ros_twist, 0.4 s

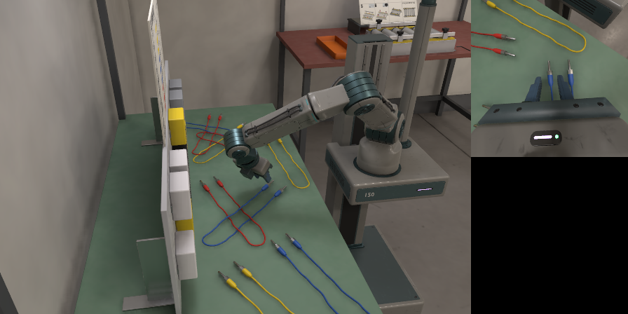R 150 -436 59, -40 41 -82, 72 70 0, 32. Base. Camera 1259 -644 821, -85 9 -52, 12 99 -2

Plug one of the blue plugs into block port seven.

twist: {linear: {x: -0.024, y: 0.032, z: -0.093}, angular: {x: 0.00, y: 0.00, z: 0.03}}
gripper: {position: 0.032}
cmd_vel: {linear: {x: 0.000, y: 0.000}, angular: {z: 0.000}}
